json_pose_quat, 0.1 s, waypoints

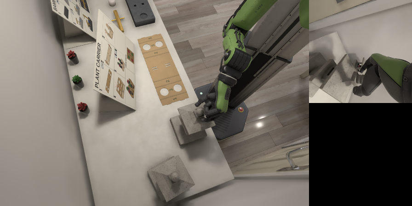R 469 -230 253, 45 -55 -71, 78 62 1, 31, tips 15 15 124, 15 78 126, 6 44 73, -10 40 65. Base. Camera 770 -312 931, -35 -13 -93, -41 91 3
{"arm": {"position": [0.469, -0.230, 0.253], "rotation": [0.347, 0.401, 0.832, -0.164], "gripper": 0.031, "thumb": [0.015, 0.015, 0.124], "index": [0.015, 0.078, 0.126], "middle": [0.006, 0.044, 0.073], "ring": [-0.010, 0.040, 0.065]}, "base": [0.000, 0.000, 0.000]}

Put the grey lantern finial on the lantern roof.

{"arm": {"position": [0.469, -0.229, 0.255], "rotation": [0.344, 0.402, 0.832, -0.168], "thumb": [0.014, 0.015, 0.124], "middle": [0.006, 0.044, 0.074]}, "base": [0.000, 0.000, 0.001]}
